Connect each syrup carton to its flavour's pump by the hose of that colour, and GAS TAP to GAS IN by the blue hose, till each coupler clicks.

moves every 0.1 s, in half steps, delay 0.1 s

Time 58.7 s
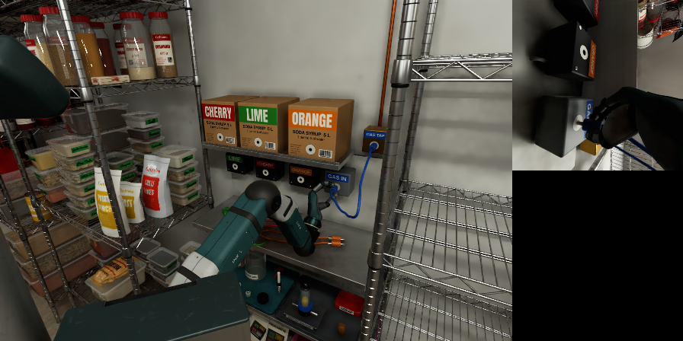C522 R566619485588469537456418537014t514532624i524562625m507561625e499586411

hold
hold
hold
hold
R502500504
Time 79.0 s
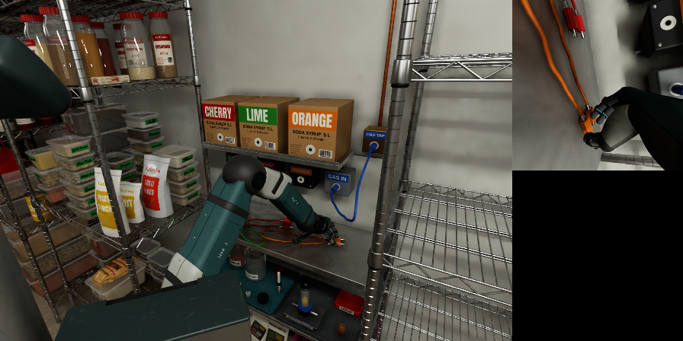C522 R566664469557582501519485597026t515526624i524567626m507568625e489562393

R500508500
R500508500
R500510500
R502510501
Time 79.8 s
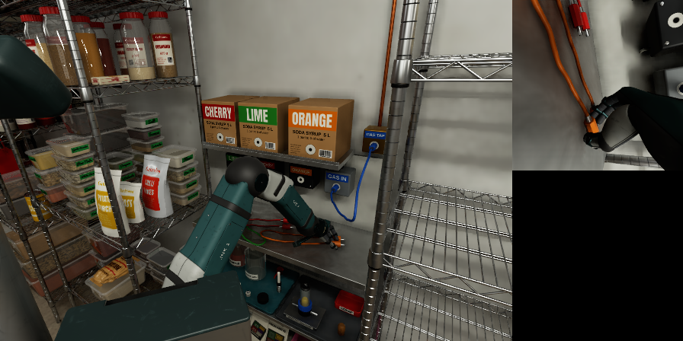C522 R567667470557582501519486597026t515526624i524567626m507568625e491564395

hold
hold
R501504503
R501508503499498497500i500499499
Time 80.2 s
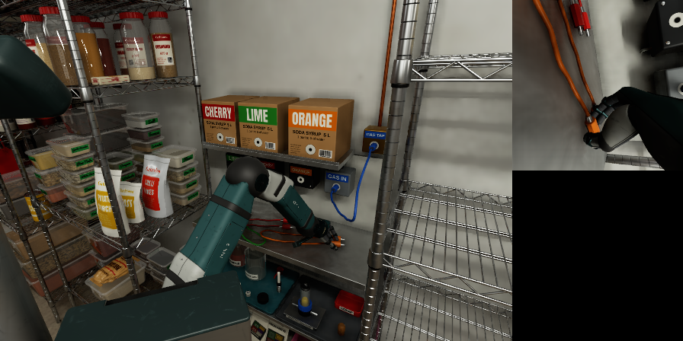C522 R567668470557582501519485597026t515526624i524567626m507568625e491564395

R499508502500492488500t500505499i499496499m500499500
R496508500500488477500t502510498i499494499m500496499
R496508500501486470500t503516496i499492498m499493498
R497508498502486469500t502512497
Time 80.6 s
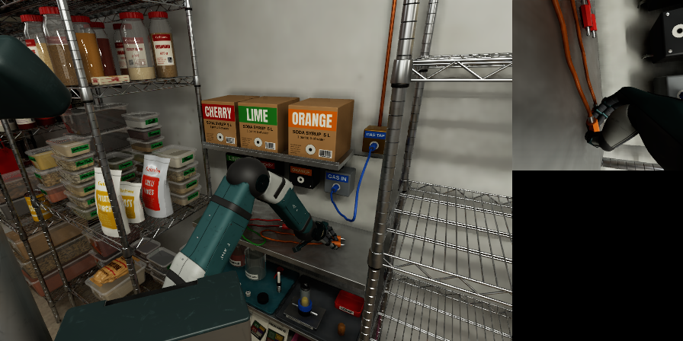C522 R567668470566575505511484598019t515531623i523564625m507565624e491565396

R497508498502488469500t501509498
R497508498502490469500t501506499i500495499m500499500
R497508498502490466500t501503499i500497499m501500500
R498508496502492469500t501501500i500498500m501501501
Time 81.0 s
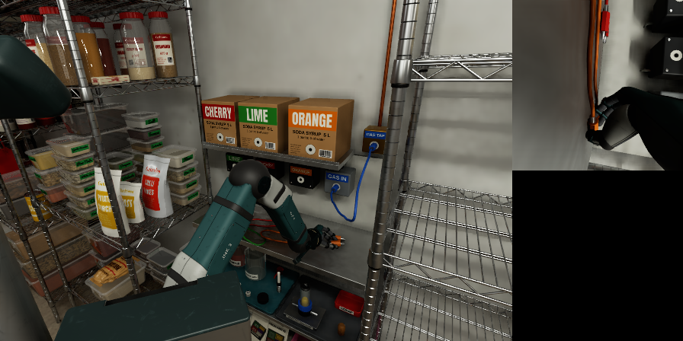C522 R566668470580559512500480598016t514532623i524564625m506563624e492567398

R499506497501496479500t501500500m500502501
Rt500499500i500499500
Rt500499500
R501502498500500500500t500501500i500498500
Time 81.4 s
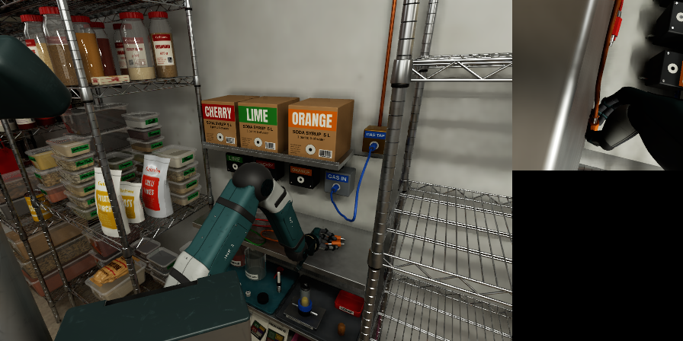C522 R566668470586548515494480598019t515530624i524564625m506565625e494570400

Rt501507498i499495499m500498499
Rt501513496i499492498m500495498
Rt501515495i499491497m500494497
R500502500t501511497m500496499
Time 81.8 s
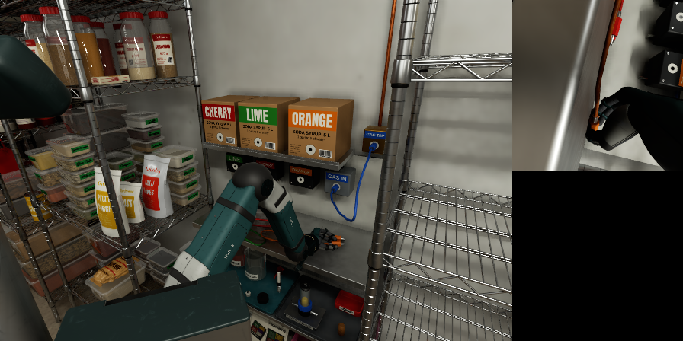C522 R566668470586548515494480598016t515533623i524564625m506563624e494570400

Rt502512497i499490497m500496499
hold
R500494500t502514496i498489497m500495498
R500486500m500494498
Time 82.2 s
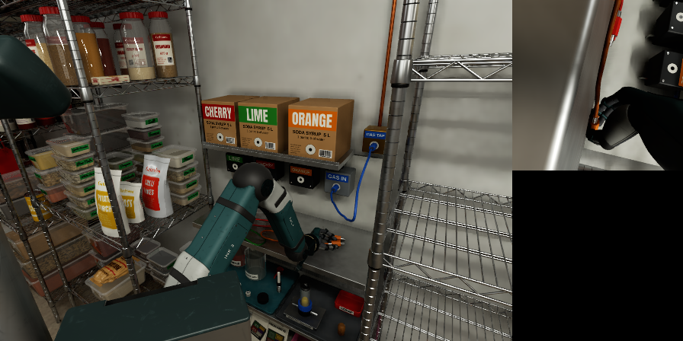C522 R566668470586548515494480598015t514533623i524563625m506562624e494570400

R500472500t502511497i498490498m500496499
R500466500t501509498i499492498m500497500
R500474500
Rm500498499
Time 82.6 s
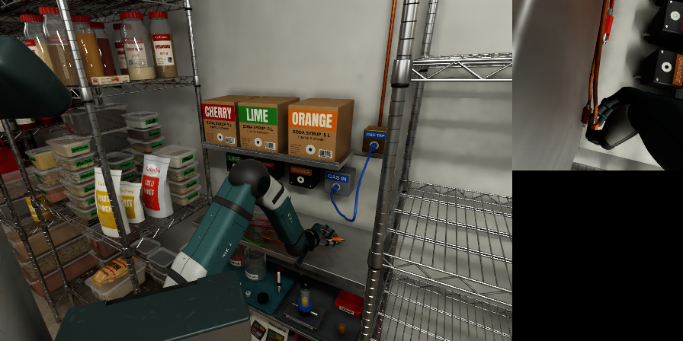C522 R566663470586548515494480598015t514532624i524563626m506562624e492567398

R500498500
hold
hold
R466490503498494499500t502511496m500497499
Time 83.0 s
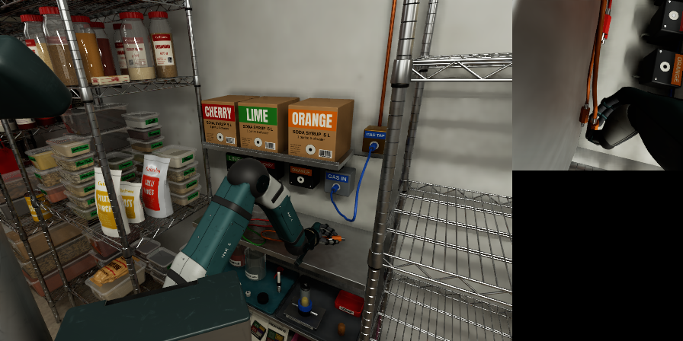C522 R566662470586548515494480598015t514532624i524562626m506562624e491566397

R428482504496488500500t502512496
R399474505496484500500t502514496i498491497m500496499
R393474504496482500500i498490497m500495499
R389474506494480499500t503516495i498489496m500494498
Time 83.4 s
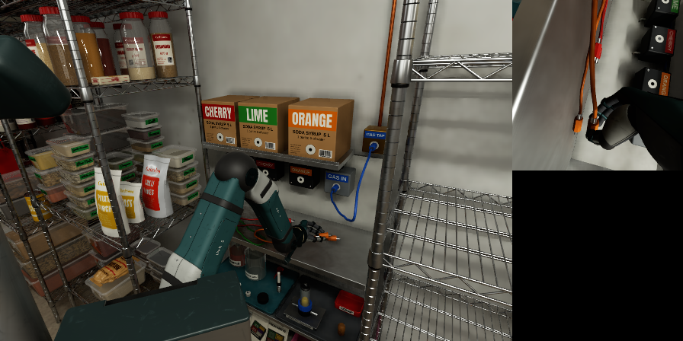C522 R551659471585548521486482597015t514532624i524562625m506562624e485561395

R389472506494480499500t503518494i498488496m499493497
R391464503492480498500t503520493
R401454495489480496500i498488496
R424434476483484493500
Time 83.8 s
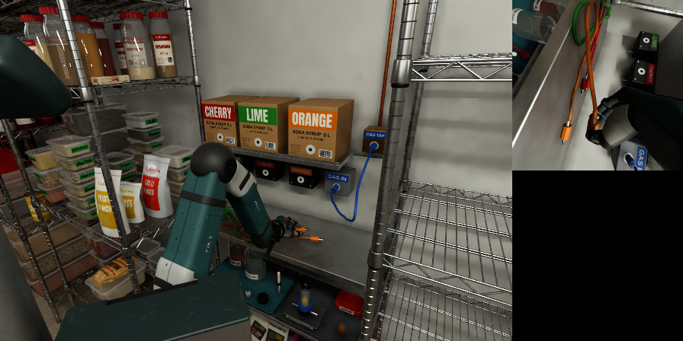C522 R530652472582548530472488595014t514532624i524562625m506561624e474553389

R449414461479486492500
R462402454476488490500
R468398456476488490500
R481392473477490491500
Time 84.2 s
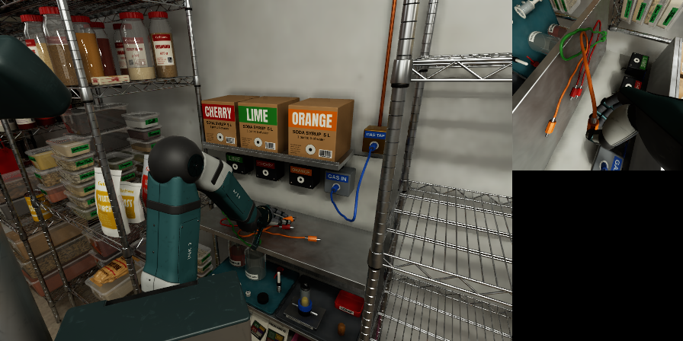C522 R518632463583547531462506592014t514533624i524562625m506561624e457543363

R493386489481492493500
R500382500482492492500
R501384503483492493500
R501384503483492493500
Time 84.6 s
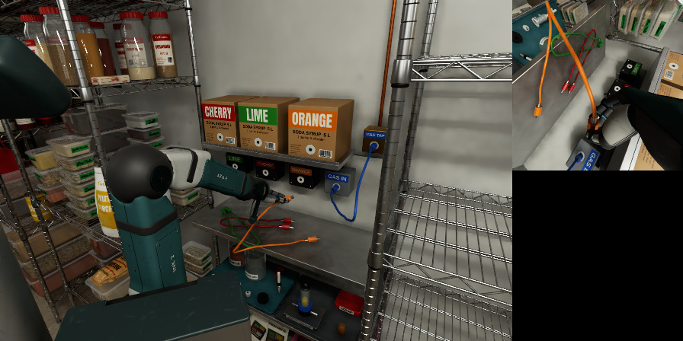C522 R517611462584546530457519589014t514533624i524562625m506561624e450542352

R502384501483492493500
R502384501483490493500
R501384498483490493500
R500386496485492494500
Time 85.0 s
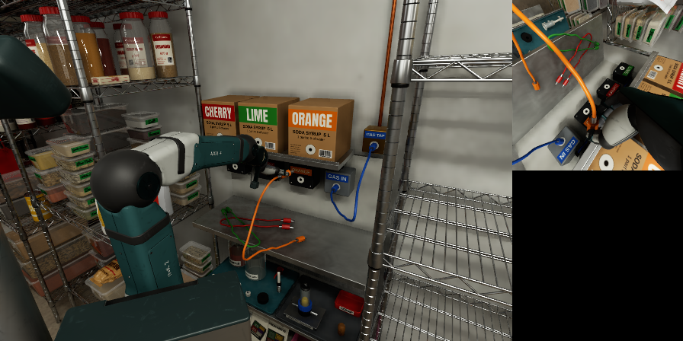C522 R517585462584545531453533582014t514533624i524562625m506561624e447543346

R499386490485492494500
R496386484488492493500
R494388478488492493500
R494388475488492493500
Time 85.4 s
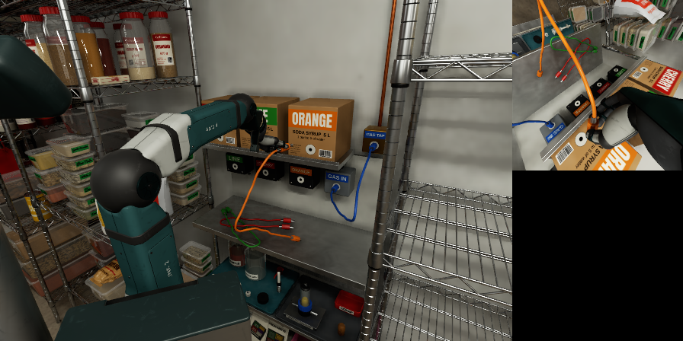C522 R516564460584544532450541576014t514533624i524562626m506561624e447543346

R494388475488492493500t504519494i498486496m500494498
R494390475490492494500
R495392476488492493500
R507410483485490491500
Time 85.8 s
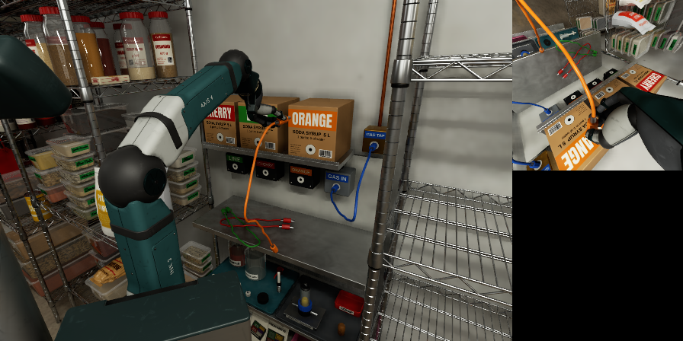C522 R514538454584542534447551568014t515533624i525563626m506561624e450542351

R521436496481488489500
R541480513475486487500
R557520525470484487500t502518493i496485494
R558558527470482487500
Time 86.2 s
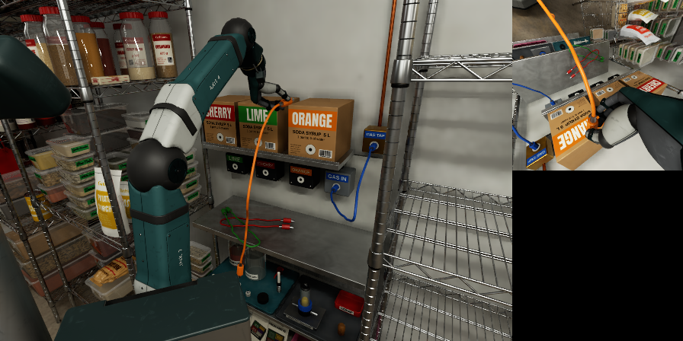C522 R521532456584541535446566552014t515533624i525563626m506561624e457543363

R545582522474482489500
R530598513479482492500
R521608512481484493500
R517612515481484496500
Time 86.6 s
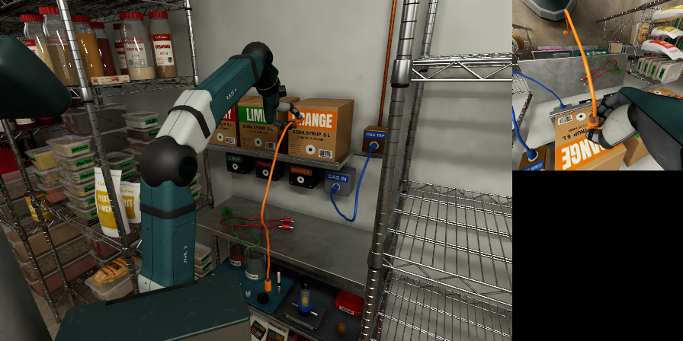C522 R528551460582542539445576534014t515533624i523563626m506561624e458543364

R516610516483484497500
R518600525483484497500
R524584535485486498500
R527558541491490499500
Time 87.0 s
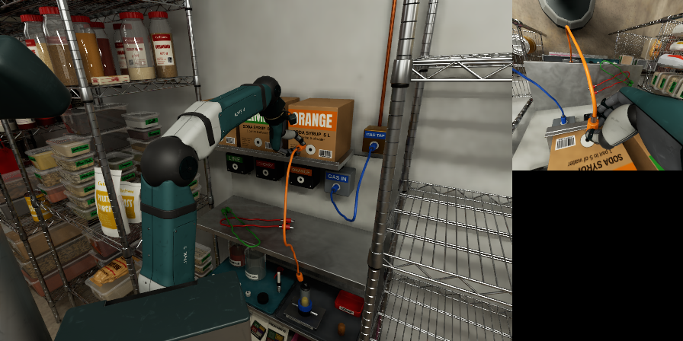C522 R532572465578545543444581518014t515533624i523563626m506561624e460544367

R523532539496496500500
R514510524
hold
R500498500
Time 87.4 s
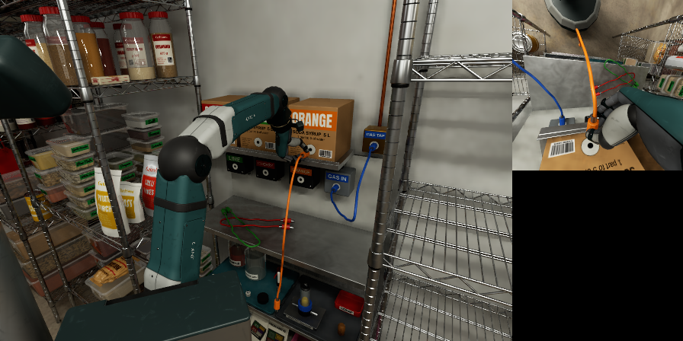C522 R535577470578546544444581516014t515533623i523563626m506561624e463545372

hold
hold
Rt502518494
hold
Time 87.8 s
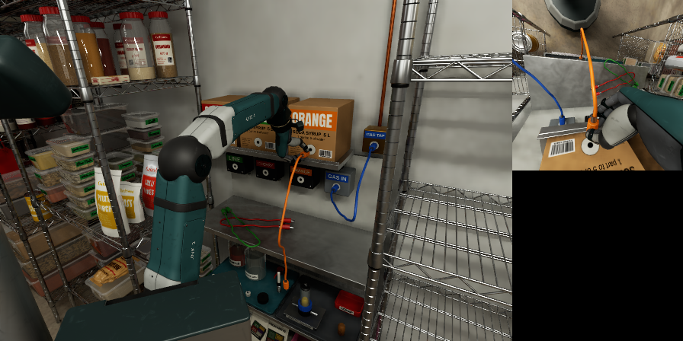C522 R535576470578545544444581516014t515533623i523563626m506561624e463545372

hold
hold
hold
hold
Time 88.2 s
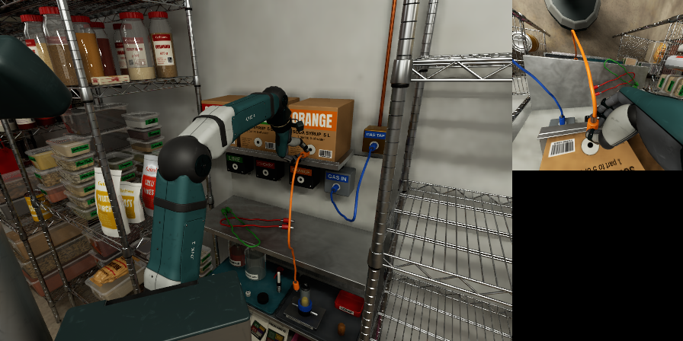C522 R535576470578545544444581516014t515533624i523563626m506561624e463545372

hold
hold
hold
hold
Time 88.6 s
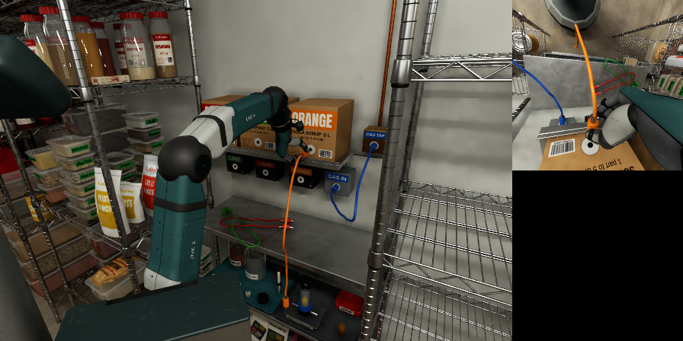C522 R535576470578545544444581516014t515533624i523563626m506561624e463545372

hold
hold
Rt501518494
hold
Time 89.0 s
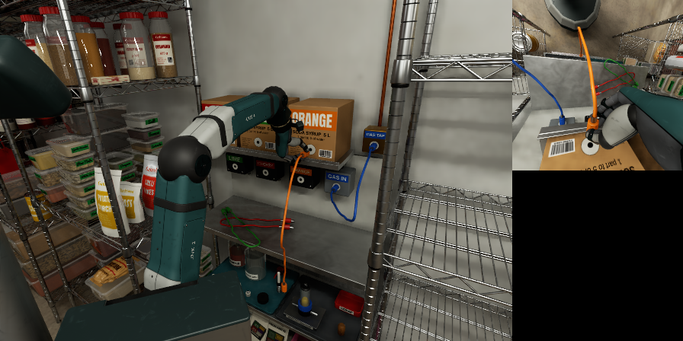C522 R535576470578545544444581516014t515533624i523563626m506561624e463545372

hold
hold
hold
hold
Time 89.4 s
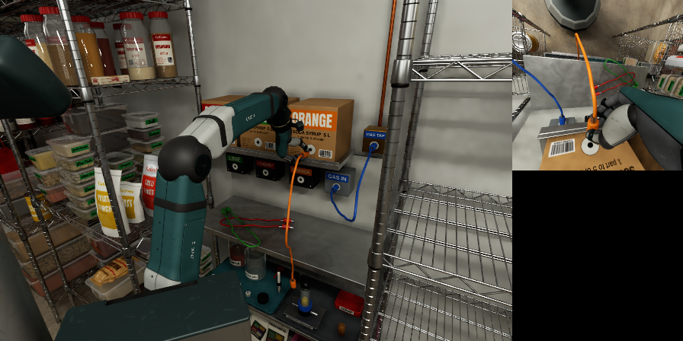C522 R535576470578545544444581516014t514533624i523562626m506561624e463545372

hold
hold
hold
hold
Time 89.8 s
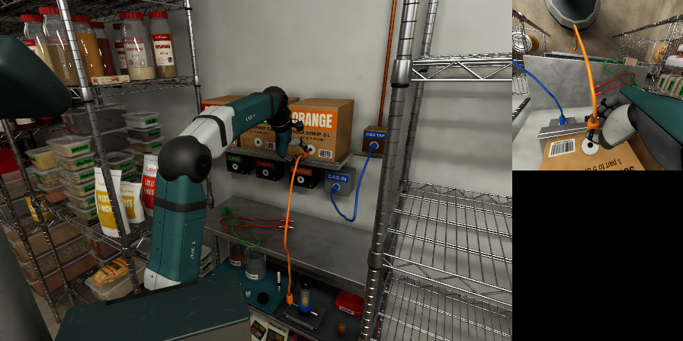C522 R535576470578545544444581516014t514533624i523562626m506561624e463545372

hold
hold
hold
hold
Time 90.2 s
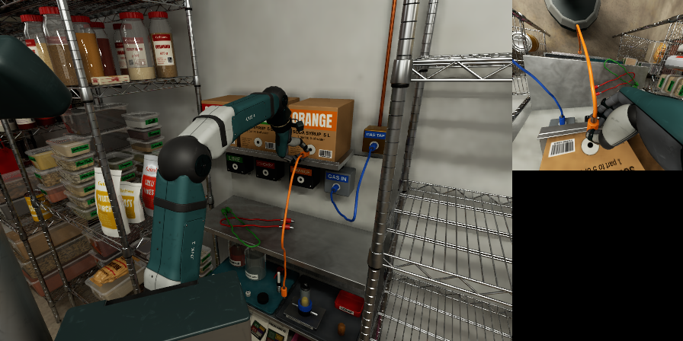C522 R535576470578545544444581516014t514533624i523562626m506561624e463545372

hold
hold
hold
hold
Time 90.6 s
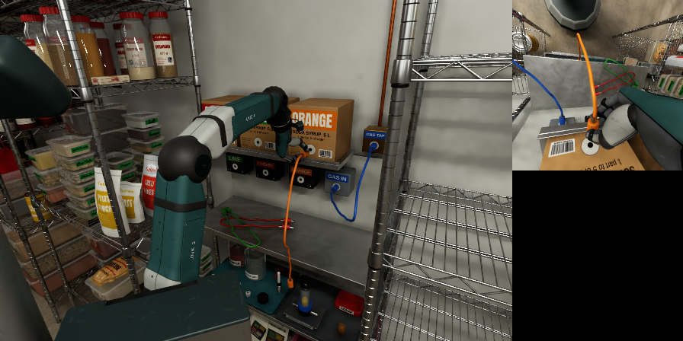C522 R535576470578545544444581516014t514533624i523562626m506561624e463545372

hold
hold
hold
hold
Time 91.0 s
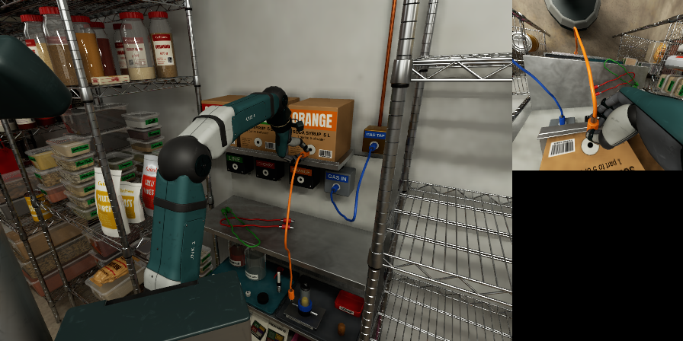C522 R535576470578545544444581516014t514533624i523562626m506561624e463545372

hold
R501498503
R503498506
R504498509
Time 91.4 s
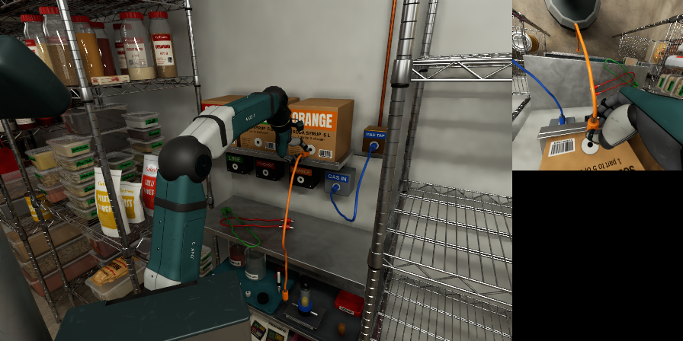C522 R535576471578545544444581516014t514533624i523562626m506561624e464545373

R504498509
R504498509
R507500509
R507500509
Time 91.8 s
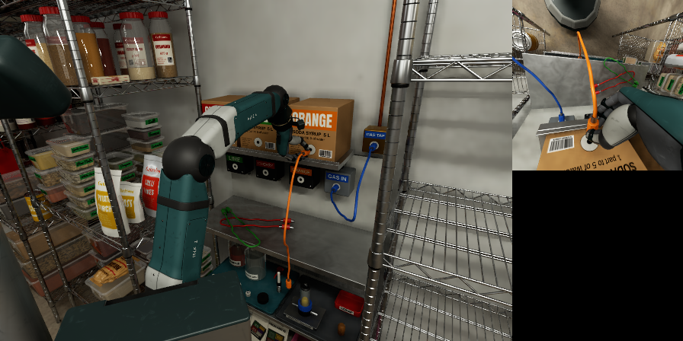C522 R536576473578545544444581516014t514533624i523562626m506561624e464546375

R505498508i498484494m501495498
R505500508
R505500508
R500500500
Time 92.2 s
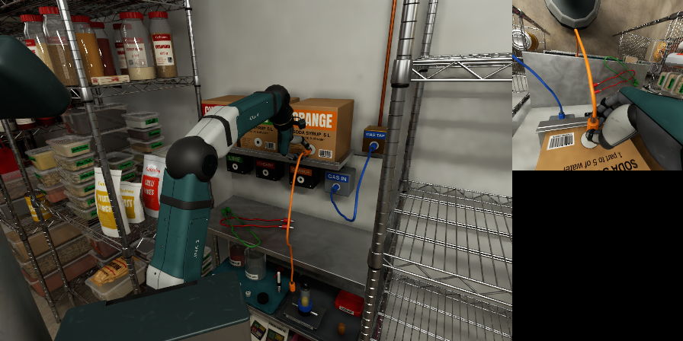C522 R537576474578545544444581516014t514533624i525562626m507561624e466547377

hold
hold
hold
hold
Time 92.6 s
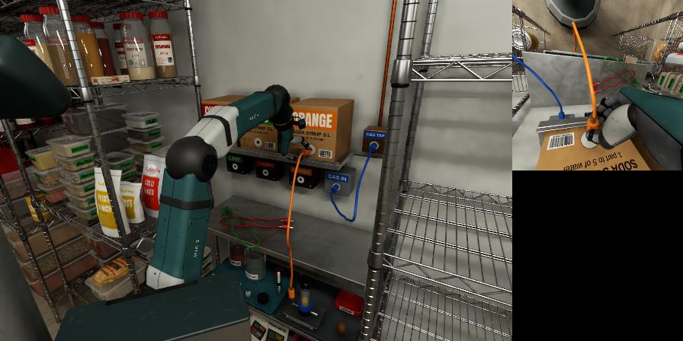C522 R537576474578545544444581516014t514533624i525562626m507561624e466547376

hold
hold
hold
R502500501t502519494
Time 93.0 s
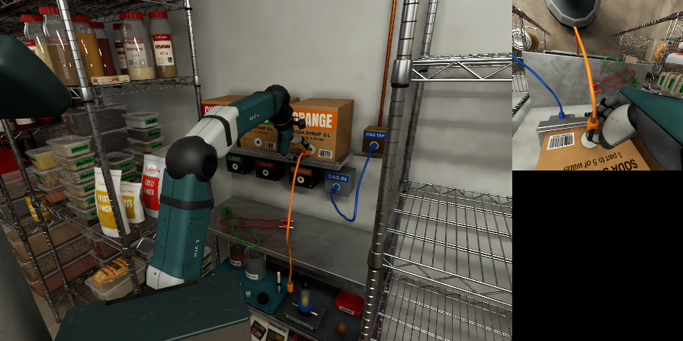C522 R537576474578545544444581516014t514533624i525562626m507561624e466547376

R505500503t502520493i496483493m499494498
R507502504
R509504505t503520493
R508504507
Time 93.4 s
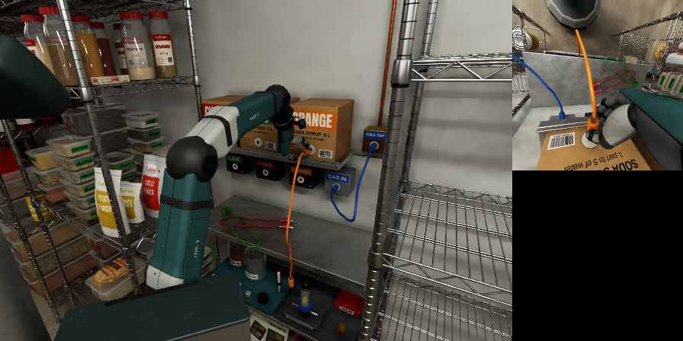C522 R537576474578545544444581516014t514533624i523562625m506561624e466547377

R507502511
hold
hold
hold
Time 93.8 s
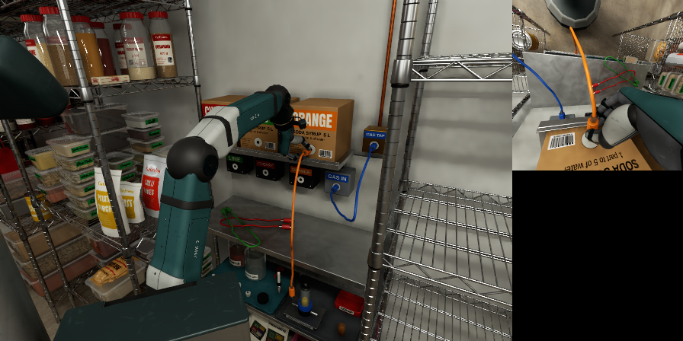C522 R537576474578546544444581516014t515532624i523562625m506561624e466547377

hold
hold
hold
hold
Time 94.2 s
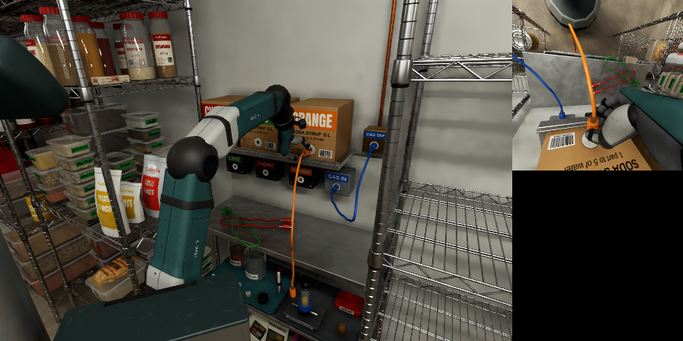C522 R537576474578546544444581516014t515532624i523562625m506561624e466547377

Rt501520493
hold
hold
hold
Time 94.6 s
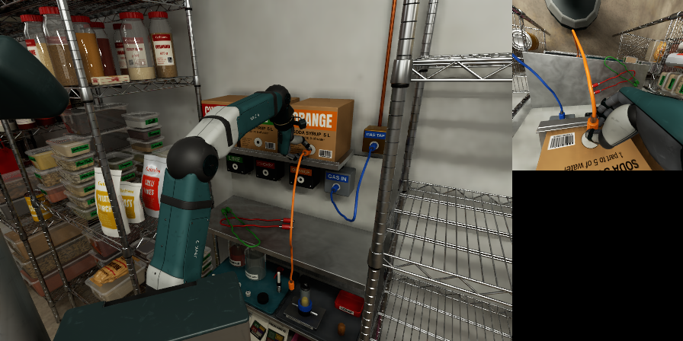C522 R537576474578546544443581516014t515532624i523562625m506561624e466547377

hold
hold
hold
hold
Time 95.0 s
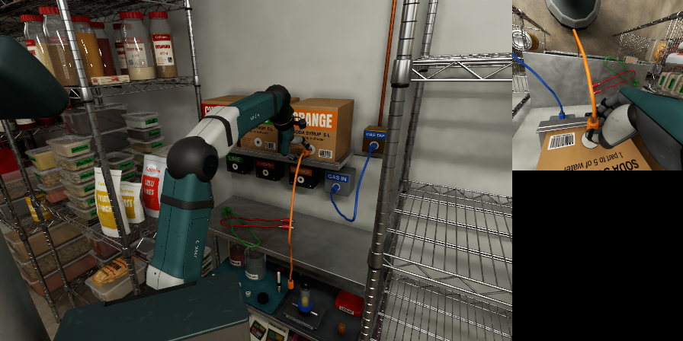C522 R537576474578546544443581516014t515532624i523562625m506561624e466547377

R502502504
R499502497
Rt500520493
R501502498
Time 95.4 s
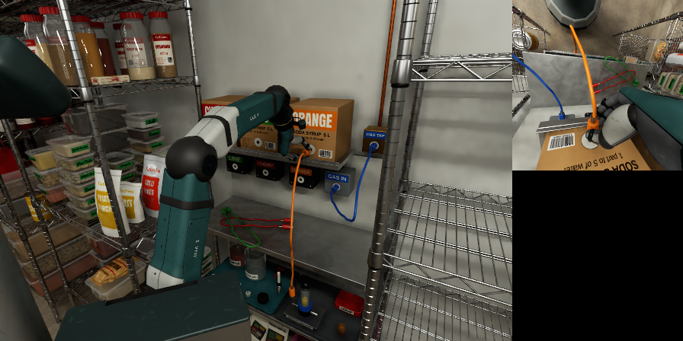C522 R537576473578545544444581516014t514532624i523562625m506561624e465546376

hold
hold
hold
hold
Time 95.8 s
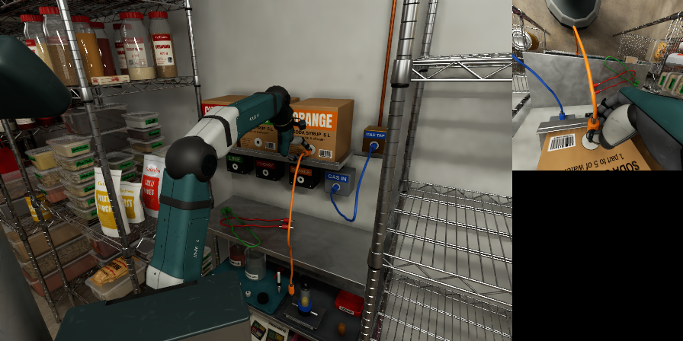C522 R537576473578545544444581516014t513532624i523562625m506561625e465546376

R502504501
R501506503
R498504503
R497500505
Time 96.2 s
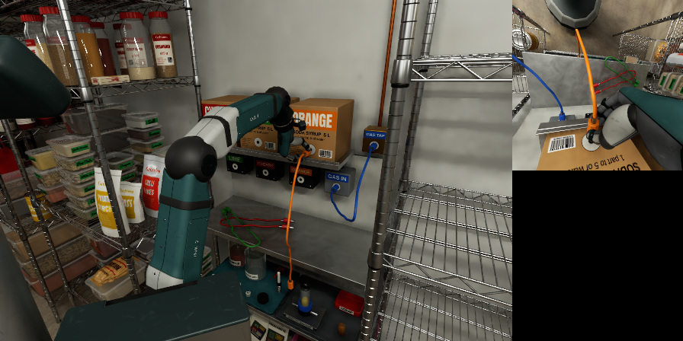C522 R537577473578545544444581516014t513533624i523562625m506561625e465546376

R497496505
R497494505
R500494504
R503494502
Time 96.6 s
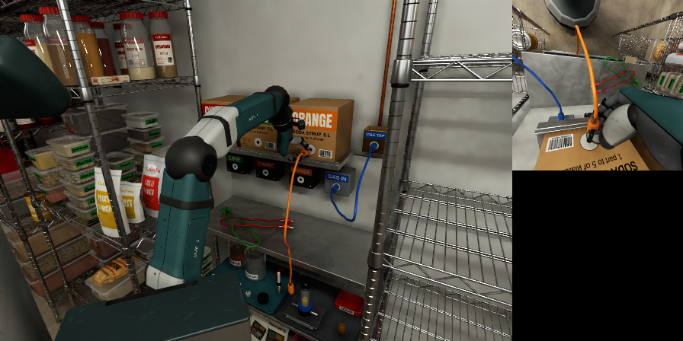C522 R537576474578546544443581516014t513533624i523562625m506561625e465546376

R504494500
R507494500t503520494
R508498498
R508502498
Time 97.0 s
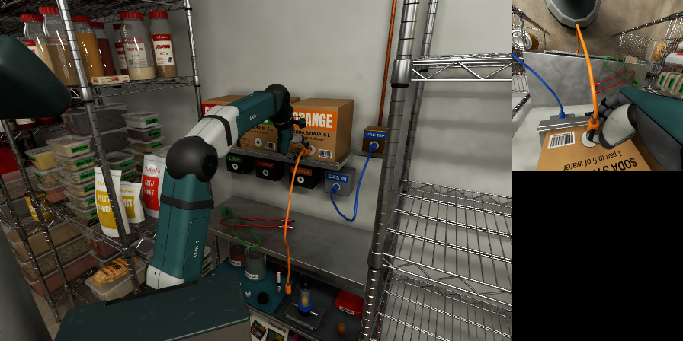C522 R538575474578545544444581516014t513532624i523562625m506561625e466547376

R505504496
R504506498
R503508499t504521493i498484494
R501510503
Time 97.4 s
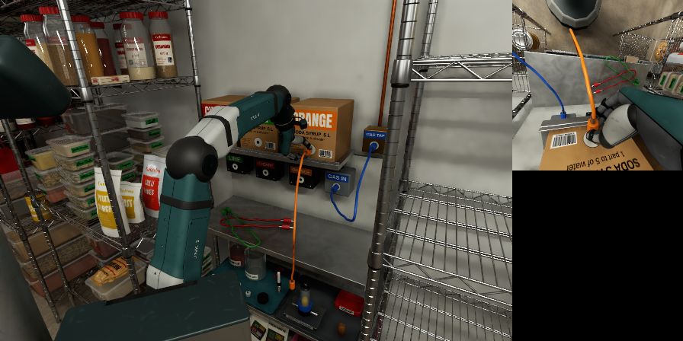C522 R538576473578545544444581516014t513532624i523562625m506561624e466547376

R498510503
R497506505
R499500506
R502496508
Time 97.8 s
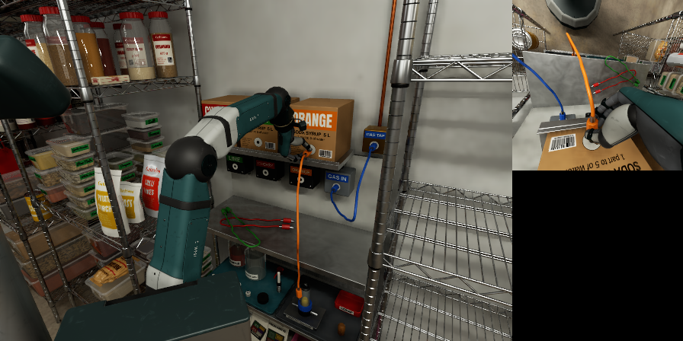C522 R538576474578545544444581516014t516532624i523562625m506560624e466546376

Rt500521492m500496499
hold
hold
hold
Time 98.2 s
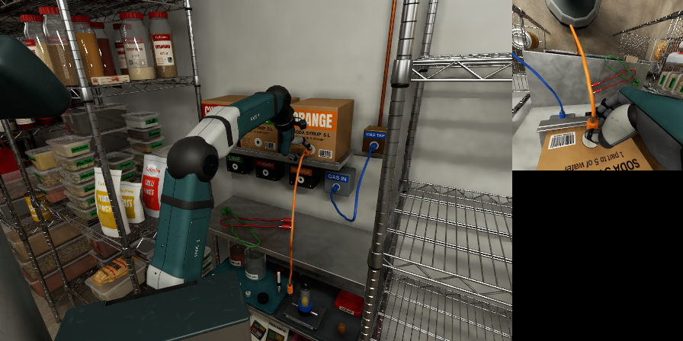C522 R538576474578545544444581516014t516532624i523562626m506560624e466547377

hold
R503500506t499525490i498481492m500494497
R506498510t500529488i498479491m500492497
R509500512t500530487m500491496
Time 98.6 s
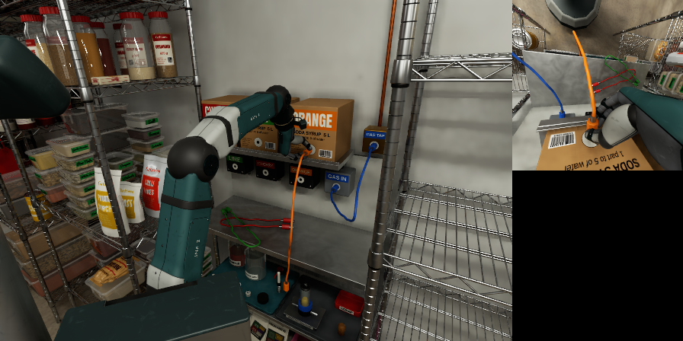C522 R538576474578545544444581516014t516532624i524562625m506560624e466547377

R511504513i496479491
R511506516
R509506517
R509506519
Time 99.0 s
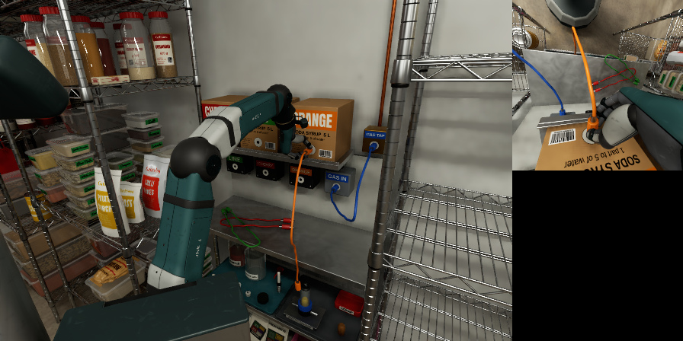C522 R539575476578545544444581516013t514534623i525562625m506561625e467548379

R511506521t502528488i496478490m499489495
R513504522t504529487i496482494m499486494
R516504524
hold
